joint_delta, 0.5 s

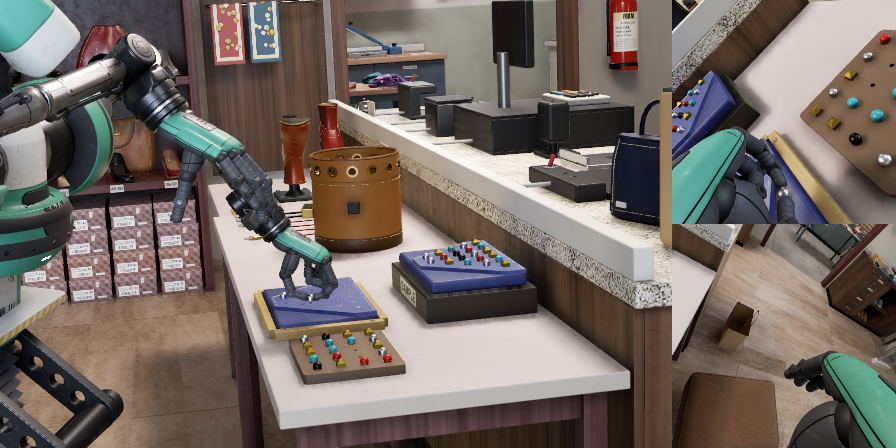R joints 119 58 -85 134 -101 90 -104, 409 -126 330, 0 0 -100, 100 0 0, 96, tips 15 -12 123, 21 106 124, 4 106 125, -13 107 122, -28 104 102. L joints 0 112 -32 121 35 -21 80, 412 417 59, -1 -1 -100, -100 -9 1, 2, tips 18 -34 106, 18 -58 108, 7 -45 64, -10 -43 56, -22 -42 51. Torso joints 239. Camera 791 -1491 590, -17 97 -20, 99 16 -6

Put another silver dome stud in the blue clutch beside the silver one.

R500500500500500501500500 L707546212481390563623498t500498499i501504498m500500500r500500500l500500500
